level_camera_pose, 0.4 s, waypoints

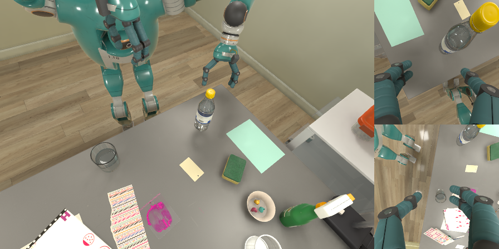R -119 310 413, 0 100 0, 76 0 -65, 55, tips 0 -38 146, 12 34 147, -12 34 147. L 170 519 539, -5 93 -36, -98 -11 -15, 97, tips 0 58 146, 12 -56 147, -12 -56 147. Camera 690, 8 84 54, 100 -9 0
R470578353500600500576500435055t500500500i500500500m500500500 L543630385495593464402489485097t500500500i500500500m500500500

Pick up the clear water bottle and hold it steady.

R470577353500600500541500409041t500508499i500496500m500496500 L542635384487579440401484499098
